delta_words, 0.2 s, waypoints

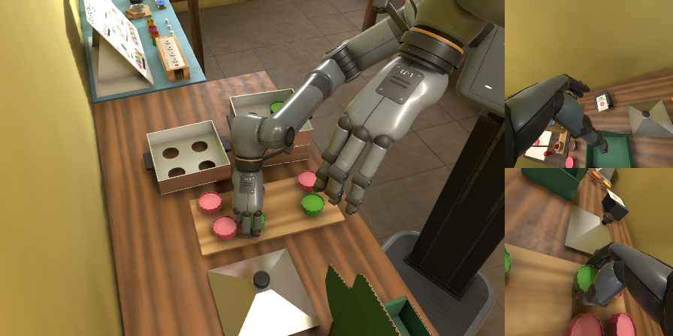R 3 801 597, 1 100 8, -10 8 -99, 50, tips 17 14 123, 27 80 125, 6 80 125, -13 40 64. L 132 369 361, 0 100 0, 71 0 70, 96, tips 17 13 122, 29 -106 123, 6 -107 125, -18 -107 121. Base. Camera 840, 0 72 69, 100 0 0

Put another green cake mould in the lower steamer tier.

R left 13 up 39 away 9 cw 1 close 14t501512499i499491499m500492499r500500495 L up 1 away 1 B499500500
